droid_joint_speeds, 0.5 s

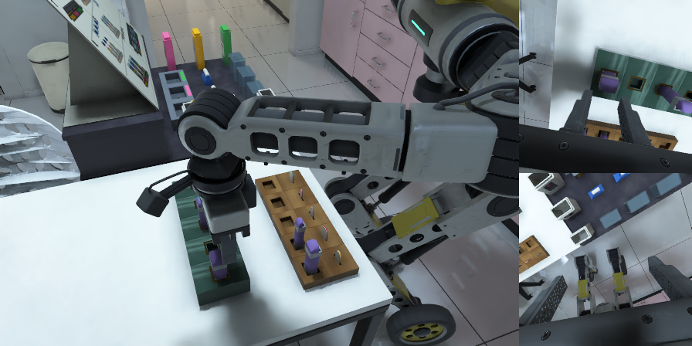R joints 145 26 -113 88 -42 98 -125, 388 -111 331, 0 0 -100, 0 -100 0, 110. L joints 117 58 -121 81 -75 85 -145, 487 397 105, 0 0 -100, 30 -95 0, 36. Torso joints 247. Base. Camera 440 732 541, -1 -75 -67, -100 2 -1

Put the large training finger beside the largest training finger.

[0.00, 0.00, 0.00, 0.00, 0.00, 0.00, 0.00, 0.00, 0.29, 0.67, 0.05, 0.97, -0.23, 0.28, 0.40, 0.68, 0.000, 0.000, 0.000, 0.000]
